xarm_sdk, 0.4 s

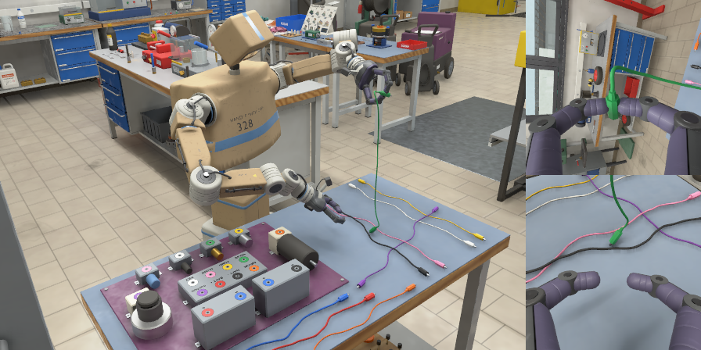R 519 -106 77, 58 53 -62, 64 -77 -5, 26, tips 0 -21 130, 0 21 131. L 605 -19 476, 80 -49 -34, -42 -5 -91, 6, tips 0 12 129, 0 -11 130. Base. Camera 1101 -1352 906, -53 73 -44, 82 57 -4
right.set_servo_cartesian([519.1, -105.8, 77.4, -175.4, -51.8, 36.3])
right.set_gripper_position(174)
right.move_thumb(0.0, -21.3, 129.9)
right.move_index(0.0, 21.2, 130.9)
left.set_servo_cartesian([605.3, -19.5, 476.4, -110.8, -14.2, -115.9])
left.set_gripper_position(41)
left.move_thumb(0.0, 11.6, 128.5)
left.move_index(0.0, -11.0, 130.1)
base.move(0.0, 0.0, 0.0)

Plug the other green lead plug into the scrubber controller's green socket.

right.set_servo_cartesian([561.1, -73.9, 57.5, -169.8, -35.4, 10.7])
right.set_gripper_position(176)
right.move_thumb(0.0, -21.7, 130.0)
right.move_index(0.0, 21.9, 130.4)
left.set_servo_cartesian([604.8, -19.3, 476.9, -110.8, -14.2, -115.9])
left.set_gripper_position(0)
left.move_thumb(0.0, -9.4, 112.5)
left.move_index(0.0, 22.9, 98.1)
base.move(0.1, 0.1, 0.0)
